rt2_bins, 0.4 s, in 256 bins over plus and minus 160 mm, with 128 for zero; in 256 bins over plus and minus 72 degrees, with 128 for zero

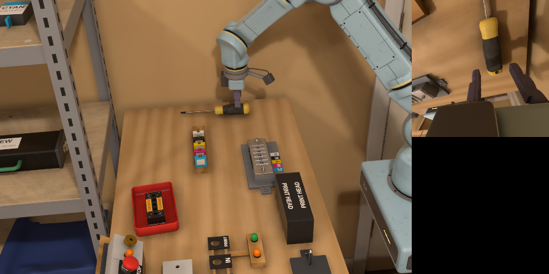R 483 -319 916, -1 0 -100, -14 -99 0, 48. Base. Camera 592 1047 1755, -1 -82 -57, -100 5 -7

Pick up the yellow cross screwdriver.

0 128 123 99 128 128 128 86 128 128 128
